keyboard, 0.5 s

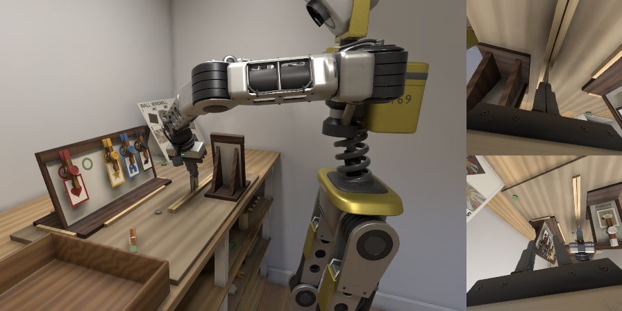R -112 133 1170, -45 79 -43, 85 22 -49, 34. L -121 320 901, 17 88 43, -95 3 32, 0. Base. Camera 406, 1 27 96, 100 -2 0

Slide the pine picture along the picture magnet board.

L> a17 s50
